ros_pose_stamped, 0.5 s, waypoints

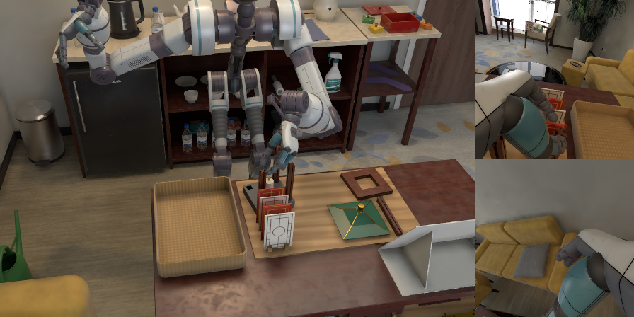R 394 -653 1257, 75 33 -58, 18 -94 -29, 119, tips 21 -14 152, 30 130 154, 6 130 155. L 832 -46 1003, 18 -63 -76, -96 -27 0, 15, tips 22 -34 153, 23 -83 155, 9 -55 85. Base. Camera 2075 -375 2015, -78 14 -61, 17 99 1
right_pose: {position: {x: 0.3940, y: -0.6535, z: 1.2569}, orientation: {x: -0.887, y: -0.020, z: -0.427, w: 0.174}}
right_gripper: {position: 0.1190}
right_thumb: {thumb_x: 0.0213, thumb_y: -0.0136, thumb_z: 0.1519}
right_index: {index_x: 0.0299, index_y: 0.1296, index_z: 0.1536}
right_middle: {middle_x: 0.0057, middle_y: 0.1303, middle_z: 0.1545}
left_pose: {position: {x: 0.8323, y: -0.0458, z: 1.0033}, orientation: {x: 0.747, y: -0.566, z: 0.278, w: 0.211}}
left_gripper: {position: 0.0147}
left_thumb: {thumb_x: 0.0220, thumb_y: -0.0336, thumb_z: 0.1530}
left_index: {index_x: 0.0230, index_y: -0.0827, index_z: 0.1550}
left_middle: {middle_x: 0.0088, middle_y: -0.0547, middle_z: 0.0855}
base: {forward: 0.0000, left: 0.0000, turn_left: 0.000}

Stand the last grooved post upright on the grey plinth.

right_pose: {position: {x: 0.3940, y: -0.6532, z: 1.2569}, orientation: {x: -0.887, y: -0.020, z: -0.426, w: 0.174}}
right_thumb: {thumb_x: 0.0212, thumb_y: -0.0135, thumb_z: 0.1519}
left_pose: {position: {x: 0.8608, y: 0.0329, z: 1.0911}, orientation: {x: 0.753, y: -0.558, z: 0.279, w: 0.208}}
left_gripper: {position: 0.0155}
left_thumb: {thumb_x: 0.0214, thumb_y: -0.0332, thumb_z: 0.1530}
left_index: {index_x: 0.0229, index_y: -0.0827, index_z: 0.1550}
left_middle: {middle_x: 0.0088, middle_y: -0.0537, middle_z: 0.0919}
base: {forward: -0.0001, left: 0.0000, turn_left: 0.000}
